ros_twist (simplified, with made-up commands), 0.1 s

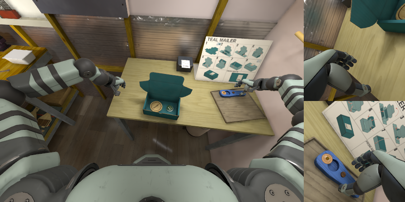R 570 -571 947, 1 2 -100, 100 2 1, 54, tips 13 6 105, 17 72 106, 4 73 106, -10 73 102. L 529 190 998, -4 17 -98, -89 45 12, 60, tips 12 -3 104, 18 -76 105, 4 -76 105, -10 -76 102. Base. Head 0 58. Camera 132 -3 1521, 52 0 -85, 0 -100 0

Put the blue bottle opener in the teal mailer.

right_twist: {linear: {x: -0.010, y: -0.001, z: 0.007}, angular: {x: 0.00, y: 0.00, z: 0.00}}
right_gripper: {position: 0.054}
right_thumb: {thumb_x: 0.000, thumb_y: 0.000, thumb_z: 0.000}
right_index: {index_x: 0.000, index_y: 0.000, index_z: 0.000}
right_middle: {middle_x: 0.000, middle_y: 0.000, middle_z: 0.000}
right_ring: {ring_x: 0.000, ring_y: 0.000, ring_z: 0.000}
left_twist: {linear: {x: -0.012, y: 0.001, z: 0.006}, angular: {x: 0.00, y: 0.00, z: 0.00}}
left_gripper: {position: 0.060}
left_thumb: {thumb_x: 0.000, thumb_y: 0.000, thumb_z: 0.000}
left_index: {index_x: 0.000, index_y: 0.000, index_z: 0.000}
left_middle: {middle_x: 0.000, middle_y: 0.000, middle_z: 0.000}
left_ring: {ring_x: 0.000, ring_y: 0.000, ring_z: 0.000}
cmd_vel: {linear: {x: 0.063, y: -0.003}, angular: {z: 0.00}}
head: {pan: 0.00, tilt: 0.00}
